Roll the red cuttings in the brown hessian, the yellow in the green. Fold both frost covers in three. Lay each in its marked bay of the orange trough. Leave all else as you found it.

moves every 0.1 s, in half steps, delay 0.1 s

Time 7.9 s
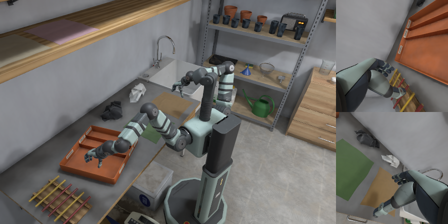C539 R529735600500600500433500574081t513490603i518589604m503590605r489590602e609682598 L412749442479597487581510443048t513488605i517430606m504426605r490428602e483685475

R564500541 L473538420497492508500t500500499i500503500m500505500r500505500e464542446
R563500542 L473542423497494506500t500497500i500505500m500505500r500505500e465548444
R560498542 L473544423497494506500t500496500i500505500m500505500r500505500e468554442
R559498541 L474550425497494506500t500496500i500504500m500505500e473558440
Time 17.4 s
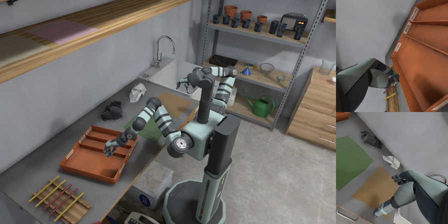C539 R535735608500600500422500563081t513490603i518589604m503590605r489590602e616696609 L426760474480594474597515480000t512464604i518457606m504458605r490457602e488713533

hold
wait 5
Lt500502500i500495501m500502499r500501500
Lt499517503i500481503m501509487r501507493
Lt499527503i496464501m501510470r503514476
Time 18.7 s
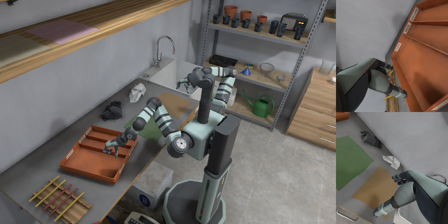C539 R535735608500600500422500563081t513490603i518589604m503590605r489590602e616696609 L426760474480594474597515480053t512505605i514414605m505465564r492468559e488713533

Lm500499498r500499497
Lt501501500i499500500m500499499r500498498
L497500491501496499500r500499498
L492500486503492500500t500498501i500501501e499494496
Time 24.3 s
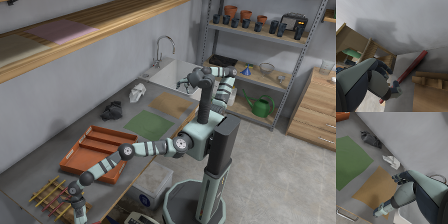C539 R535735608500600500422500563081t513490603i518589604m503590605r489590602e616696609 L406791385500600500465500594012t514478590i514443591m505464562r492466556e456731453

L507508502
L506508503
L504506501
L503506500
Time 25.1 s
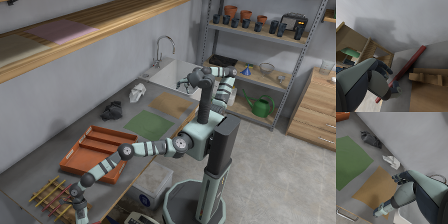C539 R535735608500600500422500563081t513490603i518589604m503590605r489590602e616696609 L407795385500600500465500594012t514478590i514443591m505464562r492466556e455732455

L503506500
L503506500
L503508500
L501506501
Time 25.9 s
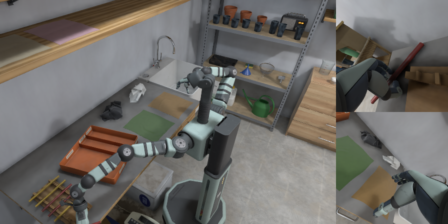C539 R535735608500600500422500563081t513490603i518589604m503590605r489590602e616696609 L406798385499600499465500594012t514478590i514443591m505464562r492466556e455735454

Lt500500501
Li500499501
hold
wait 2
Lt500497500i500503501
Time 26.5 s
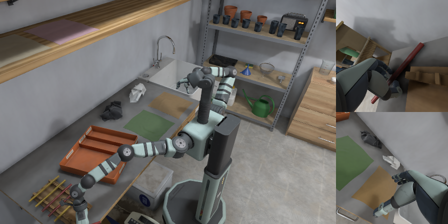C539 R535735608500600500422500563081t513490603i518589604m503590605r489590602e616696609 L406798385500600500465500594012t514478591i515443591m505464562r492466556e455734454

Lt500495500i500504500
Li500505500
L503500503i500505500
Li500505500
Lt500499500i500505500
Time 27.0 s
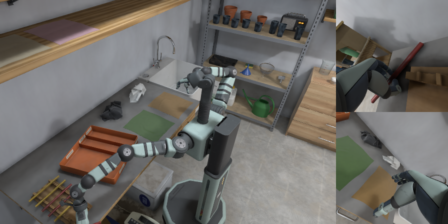C539 R535735608500600500422500563081t513490603i518589604m503590605r489590602e616696609 L407798385500600500465500594005t514473591i515448591m505464562r492466556e455734455

Lt500498500i500505500
Lt500502500i500501500
Lt500499499i500502499m500500499r500500499
Lt501498498i501503498m500500497r500500497
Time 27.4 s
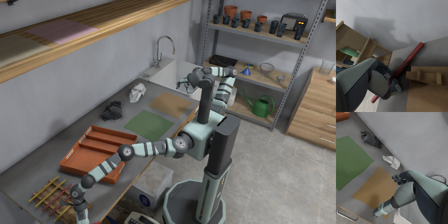C539 R535735608500600500422500563081t513490603i518589604m503590605r489590602e616696609 L407798385500600500465500594004t514474591i515450592m505464562r492466556e455734455

Lt501496498i501504498
Lm500500497
L503500500i500503499m500500497r500500498
Lr500500498
Lm500500497r500500498
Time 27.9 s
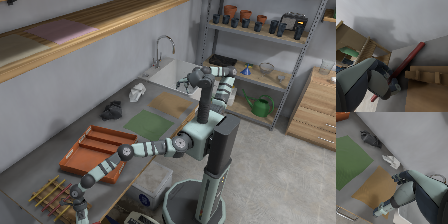C539 R535735608500600500422500563081t513490603i518589604m503590605r489590602e616696609 L407798385500600500465500594003t515473590i516451591m505463558r492466552e455734455

Lr500500498
hold
Lm500499498r500499498
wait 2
L503494500
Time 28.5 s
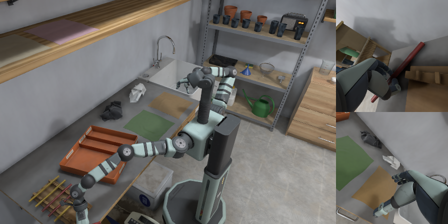C539 R535735608500600500422500563081t513490603i518589604m503590605r489590602e616696609 L406798385500600500465500594003t515473590i515451591m505463554r492465549e455734455

L503486500
L503482500
L501480501
L501480501
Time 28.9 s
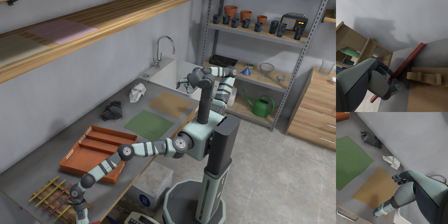C539 R535735608500600500422500563081t513490603i518589604m503590605r489590602e616696609 L407796385500600500465500594003t515472590i515451591m505462554r492465549e455733455

L503480500
L503482500
L503482500
L503482500
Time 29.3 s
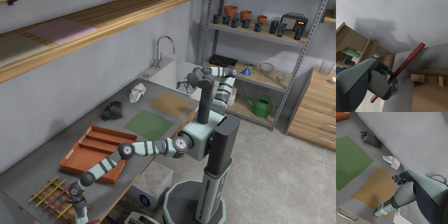C539 R535735608500600500422500563081t513490603i518589604m503590605r489590602e616696609 L406792385500600500465500594003t515472590i515451591m505462554r492465549e455731455

L503484500
L503490500
L503494500
hold
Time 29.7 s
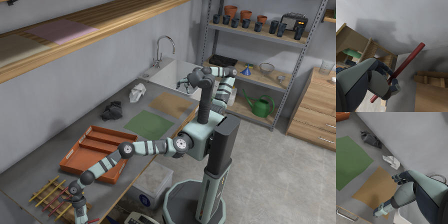C539 R535735608500600500422500563081t513490603i518589604m503590605r489590602e616696609 L407790385500600500465500594003t515472590i515451591m505462554r492465549e456730455

hold
L501486501
L501472501
L500460503
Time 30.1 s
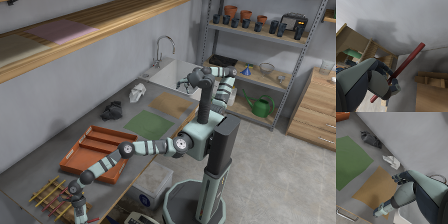C539 R535735608500600500422500563081t513490603i518589604m503590605r489590602e616696609 L406788385500600500465500594003t515472590i515451591m505462554r492465549e456729455

L498452507500502500500
L493450515500508500500
L491452525500516500500
L490462535500524500500
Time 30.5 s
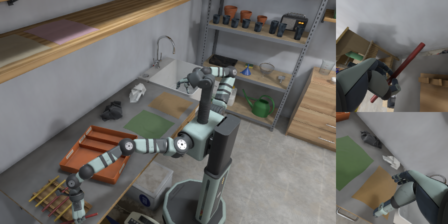C539 R535735608500600500422500563081t513490603i518589604m503590605r489590602e616696609 L405779387500600500469500595003t515472590i515451591m505462554r492465549e457724456

L491472542500530500500
L492478547500534500500
L494482548500536500500
L492484549500534500500e498492561
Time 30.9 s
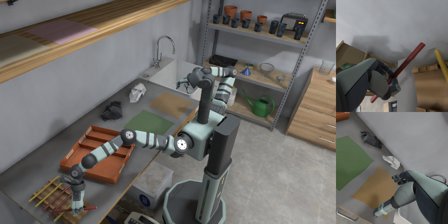C539 R535735608500600500422500563081t513490603i518589604m503590605r489590602e616696609 L402773396500600500492500600003t515472590i515451591m505462554r492465549e456718467

L492486552500534500500e499496557
L489486555500534500500e501496555
L486486561501536501500
L485488565503536500500
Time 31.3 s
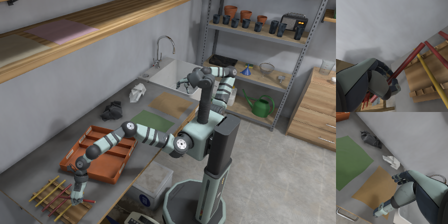C539 R535735608500600500422500563081t513490603i518589604m503590605r489590602e616696609 L399770408500600499519501598003t515472590i515451591m505462554r492465549e456716480

L485488568501534499500
L483488569500534500500
L483488572500534500500i501504498r500499499
L482490573500534500500
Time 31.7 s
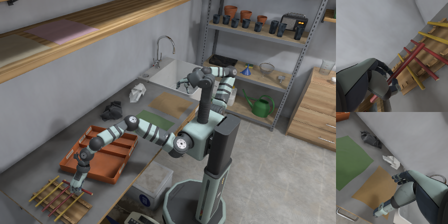C539 R535735608500600500422500563081t513490603i518589604m503590605r489590602e616696609 L395768425500600500547500588003t515473590i515451591m505462554r492465548e459714493

L483490575500534500500
L485492579501536501500e512502541
L486492580501536501500
L487494582501534499500
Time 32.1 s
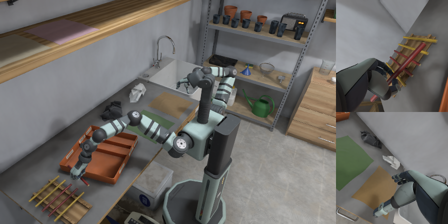C539 R535735608500600500422500563081t513490603i518589604m503590605r489590602e616696609 L391766440500600500566501575003t515473590i516452591m505462554r492464548e461714500

L489494580501532499500
L495494549500520500500
hold
hold
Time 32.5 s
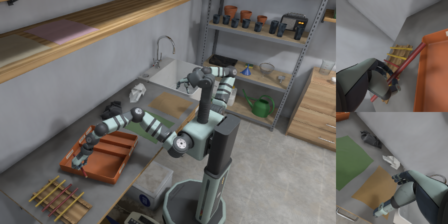C539 R535735608500600500422500563081t513490603i518589604m503590605r489590602e616696609 L389765453500600499579500561003t515473590i516452591m505462554r492464548e465713507

hold
hold
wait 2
L501500499
hold
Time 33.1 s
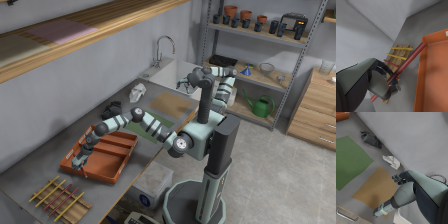C539 R535735608500600500422500563081t513490603i518589604m503590605r489590602e616696609 L389765453500600500579500562003t515473590i516452591m505462554r492464548e465713507

hold
hold
Le503492497
Le513472490
L503498497e520456483
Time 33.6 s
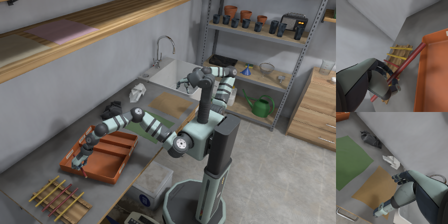C539 R535735608500600500422500563081t513490603i518589604m503590605r489590602e616696609 L389765453500600500579500562003t515473590i516452591m505462554r492464548e465713507

Le522454479
Le520456475
Le519460471
L501500499497500500500e517464466
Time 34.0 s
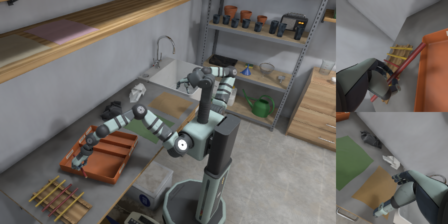C539 R535735608500600500422500563081t513490603i518589604m503590605r489590602e616696609 L389765453500600500579500562003t515473590i516452591m505462554r492464548e469703502

Le518466463
Le513470459
L501498510500504500500e512476466
L499496545500518500500e516484493
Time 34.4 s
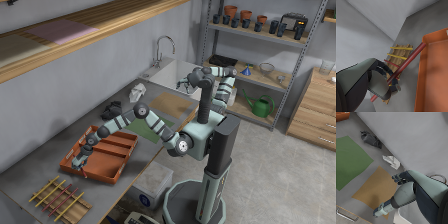C539 R535735608500600500422500563081t513490603i518589604m503590605r489590602e616696609 L389765453500600500579500562003t515473590i516452591m505462554r492464548e473695494

L500494578500530500500
L504496596500534500500
L510498599501532501500
L515500596501530501500
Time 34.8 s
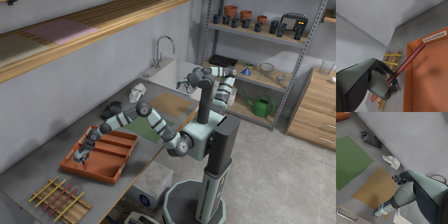C539 R535735608500600500422500563081t513490603i518589604m503590605r489590602e616696609 L389765468500600500589500546003t515473590i516452591m505462554r492464548e477692496

L517500595501530499500
L520500595501528499500
L523500595500526500500
L525500595500524500500
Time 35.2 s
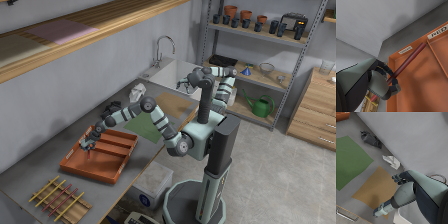C539 R535735608500600500422500563081t513490603i518589604m503590605r489590602e616696609 L392765489500600500597500525003t515473590i516452591m505462554r492464548e483690503

L528498592501522499500
L534498590501520499500
L538500588500520500500
L543500587500518500500
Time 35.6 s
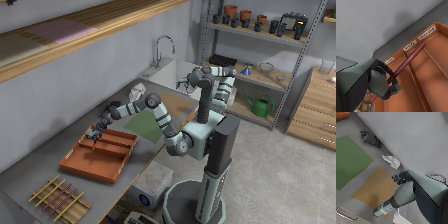C539 R535735608500600500422500563081t513490603i518589604m503590605r489590602e616696609 L398765510500600500600500508003t515473590i516452591m505462554r492464548e489689510

L548500584501516499500
L554500581501514499500e539492518
L558504577500512500500e535486502
L561506574500512500500e527482493
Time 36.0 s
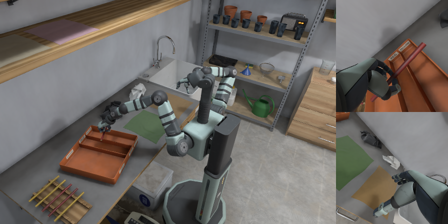C539 R535735608500600500422500563081t513490603i518589604m503590605r489590602e616696609 L408765529500600500600500496003t515473590i516452591m505462554r492464548e498689516

L560510573500512500500e519486490
L561514572500512500500e510490490
L564516572500510500500e506494492
L565516570500508500500e500496494
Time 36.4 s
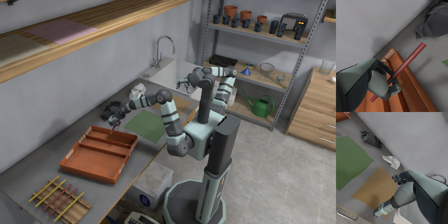C539 R535735608500600500422500563081t513490603i518589604m503590605r489590602e616696609 L421767546500600500599500487003t515473590i516452591m505462554r492464548e503685514

L567518566500508500500e496502499
L566518562500506500500e498504507
L563518553500504500500e497506511
L552514542500504500500e494506508
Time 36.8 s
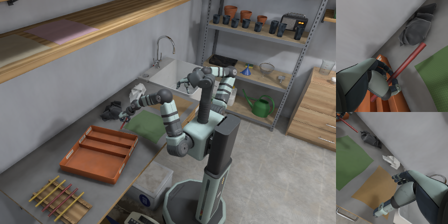C539 R535735608500600500422500563081t513490603i518589604m503590605r489590602e616696609 L437771562500600500598500482003t515473590i516452591m505462554r492464548e503685514

L538510527e493506504
L520504512
hold
hold
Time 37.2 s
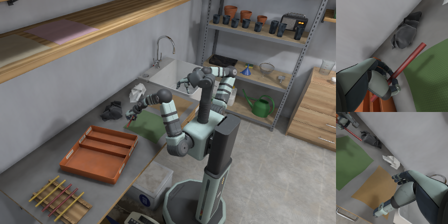C539 R535735609500600500422500563081t513490603i518589604m503590605r489590602e616696609 L444773568500600500598500480003t515473590i516452591m505462554r492464548e503686515

hold
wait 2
L499498496
hold
hold
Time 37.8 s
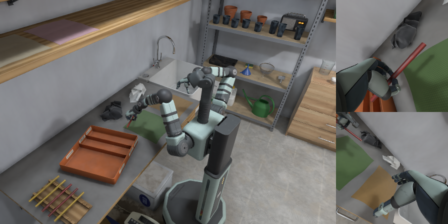C539 R535735609500600500422500563081t513490603i518589604m503590605r489590602e616696609 L444773567500600500598500480003t515473590i516452591m505462554r492464548e503686515

L500500497
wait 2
B500496497
B498488490
B497476481
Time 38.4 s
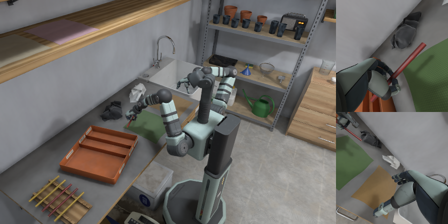C539 R536735609500600500423500563081t513490603i518589604m503590605r489590602e616696610 L444773569500600500598500480003t515473590i516452591m505462554r492464548e503686515

B495465472
B494456465
B492449459
B491444455
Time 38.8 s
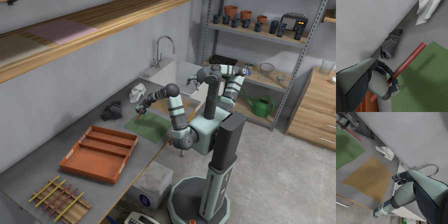C539 R562735625500600500430500571081t513490603i518589604m503590605r489590602e642697617 L466773595500600500595500469003t515473590i516452591m505462554r492464548e519686536

B490442453
B491442453
B491443454
B492447457
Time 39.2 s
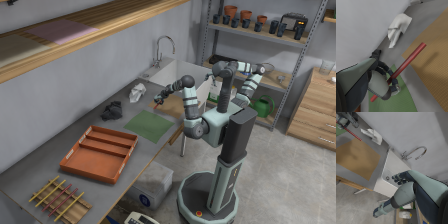C539 R594735640500600500439500579081t513490603i518589604m503590605r489590602e668696622 L495773622500600500591500458003t515473590i516452591m505462554r492464548e537686554

B493454463
B494463469
B496472477
B498483486
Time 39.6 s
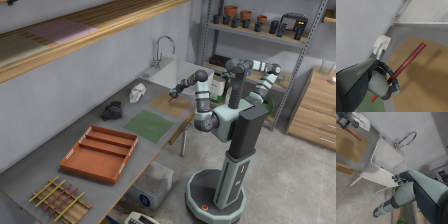C539 R623735650499600500448500585081t513490603i518589604m503590605r489590602e696696623 L523773642499600499586500448003t515473590i516452591m505462554r492464548e558686571

hold
hold
hold
hold
